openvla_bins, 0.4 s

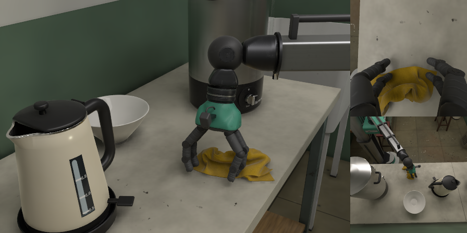R 83 112 807, -8 97 22, -91 -16 39, 78, tips 19 -47 147, 18 47 147, -18 47 146, -18 -46 146. Camera 479, -3 -90 -44

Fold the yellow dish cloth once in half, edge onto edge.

129 128 128 129 144 136 156 128 128 128 128 128 128 128 128 128 128 128 128
